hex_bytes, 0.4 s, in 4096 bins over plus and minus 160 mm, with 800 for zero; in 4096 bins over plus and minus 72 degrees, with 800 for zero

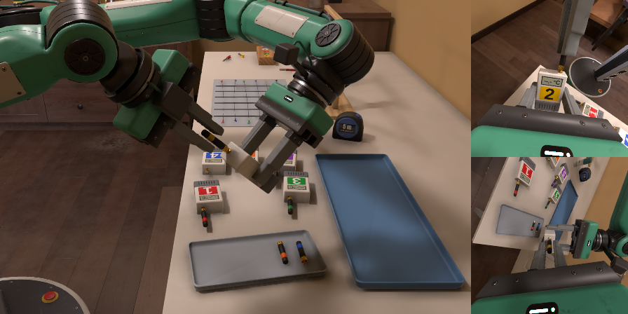R -35 272 584, 62 70 35, 47 -69 55, 16. L 24 329 604, -62 71 -34, -48 -1 88, 49. Camera 506, 0 46 89, 100 0 0

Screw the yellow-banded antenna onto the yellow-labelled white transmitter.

7F87FF7FF7FA7FD5C6FFF800800800800800800A2C
